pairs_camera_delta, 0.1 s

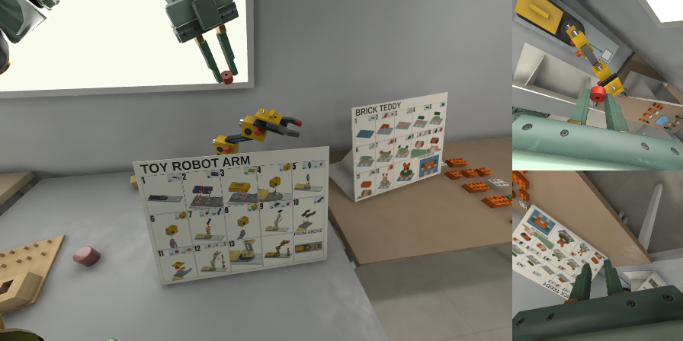R 515 113 278, -20 9 98, -43 89 -16, 22. L -65 -208 361, 30 65 70, 84 -52 13, 25. Base. Head 18 42. Camera 485, 0 -74 -67

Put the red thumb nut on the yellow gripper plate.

R: position x=+0 y=+0 z=+0 rotation rx=+0.1 ry=+0.0 rz=+0.0 | L: position x=+36 y=+1 z=+3 rotation rx=-7.1 ry=-9.1 rz=-8.6 grip=-3 | base forward=+0 left=+0 turn_left=+0.0 | head pan=+0.1 tilt=+0.0
